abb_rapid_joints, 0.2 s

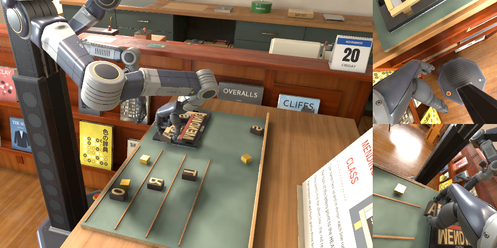R joints 20 68 -92 61 103 -100 -123, 418 -95 69, -3 1 -100, -97 25 3, 23, tips 15 20 124, 15 72 125, 7 44 66, -9 40 59, -21 40 53. L joints 20 -42 -15 125 0 -80 0, 164 127 -10, -52 -22 -82, -84 -3 54, 96, tips 15 12 123, 21 -106 124, 4 -106 125, -13 -107 122, -28 -104 102. Torso joints 673. Base. Camera 707 -953 645, -22 83 -51, 96 27 3
T_ROB_R: MoveAbsJ [20.4,67.6,-91.6,61.2,103.1,-99.6,-123.2], vmax, fine, tool0;
T_ROB_R: g_MoveTo 23.2;
T_ROB_R: Set_thumb [15.0,19.9,124.1];
T_ROB_R: Set_index [15.0,72.1,125.2];
T_ROB_R: Set_middle [6.7,44.1,66.3];
T_ROB_R: Set_ring [-9.4,40.4,58.8];
T_ROB_R: Set_little [-21.3,40.2,53.4];
T_ROB_L: MoveAbsJ [19.7,-42.3,-15.1,124.8,-0.4,-79.6,0.3], vmax, fine, tool0;
T_ROB_L: g_MoveTo 96.0;
T_ROB_L: Set_thumb [15.1,12.0,123.1];
T_ROB_L: Set_index [21.1,-105.7,124.2];
T_ROB_L: Set_middle [4.0,-106.2,125.3];
T_ROB_L: Set_ring [-12.5,-106.9,121.5];
T_ROB_L: Set_little [-28.1,-104.4,102.2];
Set_torso [672.9];
Set_base [0.0,0.0,0.0];

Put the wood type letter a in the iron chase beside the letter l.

T_ROB_R: MoveAbsJ [24.6,65.8,-88.8,65.4,103.8,-94.5,-110.2], vmax, fine, tool0;
T_ROB_R: g_MoveTo 8.7;
T_ROB_R: Set_thumb [16.1,31.3,122.2];
T_ROB_R: Set_index [16.3,60.9,123.0];
T_ROB_R: Set_middle [6.7,44.1,63.3];
T_ROB_R: Set_ring [-9.5,41.2,57.3];
T_ROB_R: Set_little [-21.3,41.2,51.4];
T_ROB_L: MoveAbsJ [19.6,-42.4,-15.1,124.8,-0.4,-79.5,0.4], vmax, fine, tool0;
